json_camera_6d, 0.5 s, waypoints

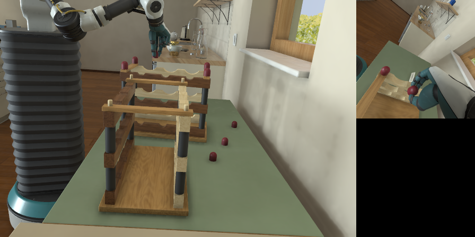R -95 -277 1213, -7 94 32, 26 -29 92, 18, tips 15 29 124, 24 64 125, 6 62 125, -10 38 59, -21 40 53. Base. Camera 455, 7 -95 -32
{"arm": {"position": [-0.095, -0.277, 1.213], "rotation": [-0.963, -0.144, 0.229, 0.262, -0.295, 0.919], "gripper": 0.018, "thumb": [0.015, 0.029, 0.124], "index": [0.024, 0.064, 0.125], "middle": [0.006, 0.062, 0.125], "ring": [-0.010, 0.038, 0.059], "little": [-0.021, 0.040, 0.053]}, "base": [0.000, 0.000, 0.000]}

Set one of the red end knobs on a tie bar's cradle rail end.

{"arm": {"position": [-0.120, -0.267, 1.150], "rotation": [-0.985, -0.114, 0.133, 0.162, -0.306, 0.938], "gripper": 0.004, "thumb": [0.017, 0.047, 0.118], "index": [0.022, 0.054, 0.122], "middle": [0.006, 0.054, 0.121], "ring": [-0.010, 0.038, 0.059], "little": [-0.021, 0.040, 0.053]}, "base": [0.000, 0.000, 0.000]}
